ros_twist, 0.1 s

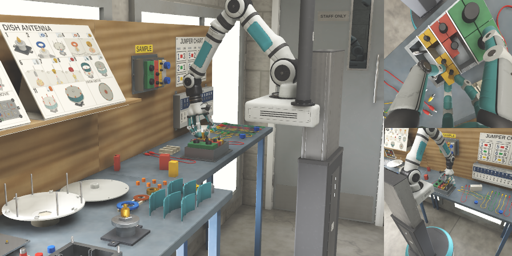R 469 -19 87, -22 3 -97, 97 8 -22, 28, tips 0 -22 146, 97 -32 141, 13 18 146, -13 18 147, -97 -32 140. Base. Camera -515 1938 540, 46 -87 -19, -88 -47 0

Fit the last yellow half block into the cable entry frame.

twist: {linear: {x: 0.000, y: 0.000, z: 0.000}, angular: {x: 0.00, y: 0.00, z: 0.00}}
gripper: {position: 0.013}
thumb: {thumb_x: 0.000, thumb_y: 0.000, thumb_z: 0.000}
index: {index_x: 0.000, index_y: 0.000, index_z: 0.000}
middle: {middle_x: 0.000, middle_y: 0.000, middle_z: 0.000}
ring: {ring_x: 0.000, ring_y: 0.000, ring_z: 0.000}
little: {little_x: 0.000, little_y: 0.000, little_z: 0.000}
cmd_vel: {linear: {x: 0.000, y: 0.000}, angular: {z: 0.00}}
